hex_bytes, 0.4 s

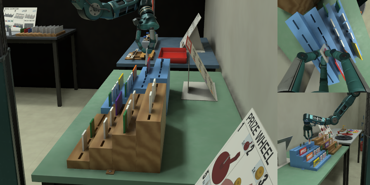R 38 286 1541, -1 98 -18, -40 16 90, 9, tips 0 -13 153, 10 6 151, -11 7 153. Base. Camera 519, 0 30 95, 100 1 0

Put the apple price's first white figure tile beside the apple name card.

76D9759EB800800800FFF800800800800800800800800800800800800
